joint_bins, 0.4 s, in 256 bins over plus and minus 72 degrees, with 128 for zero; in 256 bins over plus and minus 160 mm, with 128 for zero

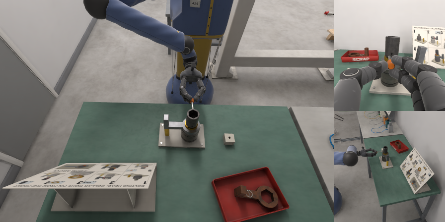R joints 104 30 -121 127 -45 -91 -109, 826 -65 1000, 100 5 -7, 5 -100 -1, 3, tips 0 -14 176, 15 13 178, -15 10 178. Torso joints 594. Base. Camera 1331 -134 1634, -56 -6 -83, -7 100 -2

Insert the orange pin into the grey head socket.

129 126 125 126 128 124 132 0 128 128 128 128 128 128 128 128 128 128 128 128 128
